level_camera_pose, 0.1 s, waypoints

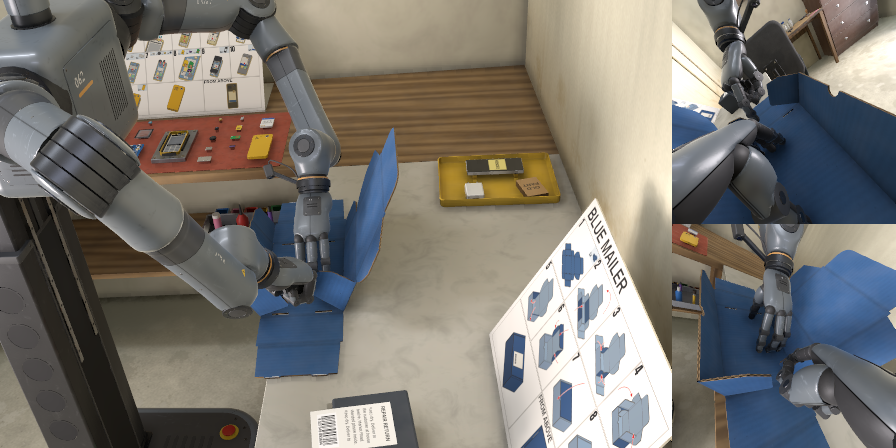R -162 835 1012, -6 100 7, 74 0 67, 0, tips 35 77 94, 29 108 122, 6 40 65, -13 37 59. L -134 869 1183, -1 100 -2, 2 2 100, 96, tips 17 8 123, 29 -106 123, 6 -107 124, -18 -107 121. Base. Camera 1686, -5 55 83, 100 10 0
R460709503494600507574500567000t500500500i500500500m500500500r500500500 L467717546499600498502502600096t500500500i500500500m500500500r500500500 B500500500

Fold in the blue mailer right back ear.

R460709506495600504579502561000i500502499m500500501 L466719546498600500502500600094t500499501m500505502
